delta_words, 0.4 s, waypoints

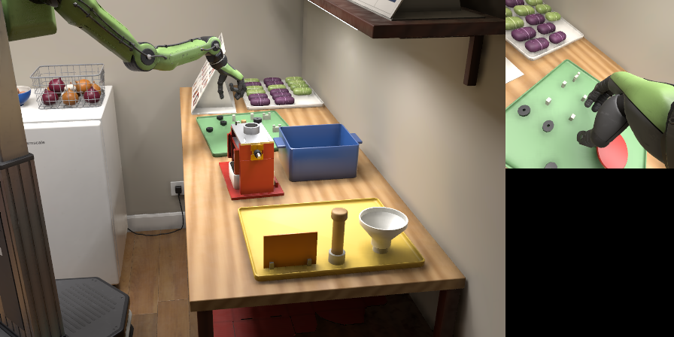R -91 617 2079, -13 99 7, 94 10 34, 44, tips 15 17 124, 24 76 125, 6 76 125, -10 40 66. Base. Camera 763, 0 40 91, 100 1 0

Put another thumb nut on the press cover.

R left 29 down 33 away 48 tipaway 2 ccw 13 tipright 5 open 1t500500500i500500500m500500500r500500500 B500500500
